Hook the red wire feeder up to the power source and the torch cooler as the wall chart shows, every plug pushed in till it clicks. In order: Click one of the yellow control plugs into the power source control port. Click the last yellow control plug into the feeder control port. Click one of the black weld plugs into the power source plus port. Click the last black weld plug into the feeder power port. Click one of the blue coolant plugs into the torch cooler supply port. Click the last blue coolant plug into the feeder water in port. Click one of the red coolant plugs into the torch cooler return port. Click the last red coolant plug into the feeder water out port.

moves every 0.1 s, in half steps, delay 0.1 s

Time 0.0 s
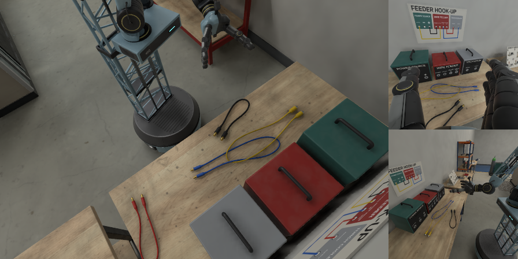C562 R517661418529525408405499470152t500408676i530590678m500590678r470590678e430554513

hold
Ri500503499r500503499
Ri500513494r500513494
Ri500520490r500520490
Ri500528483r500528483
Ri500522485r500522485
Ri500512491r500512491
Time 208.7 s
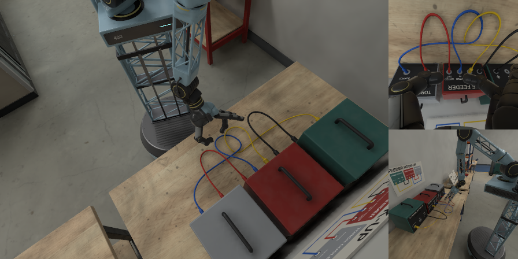C562 R504723361539584462578491562040t500467658i530625657m500531660r470625657e492552405

hold
hold
hold
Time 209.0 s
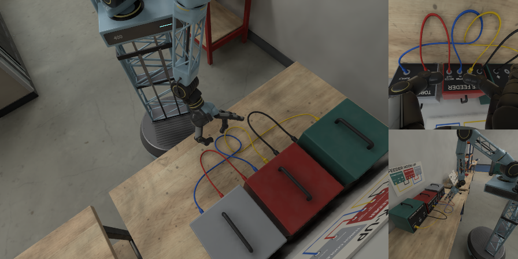C562 R504723361539584462578491562040t500467658i530625657m500531660r470625657e492552405

done
